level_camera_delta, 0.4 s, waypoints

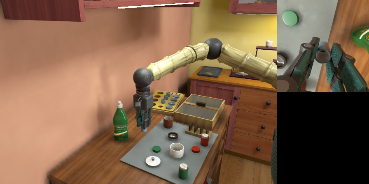R 15 548 938, 1 100 0, -80 1 60, 25. Camera 1408, -1 38 92, 100 2 0

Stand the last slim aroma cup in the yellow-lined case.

R543494630500548500494
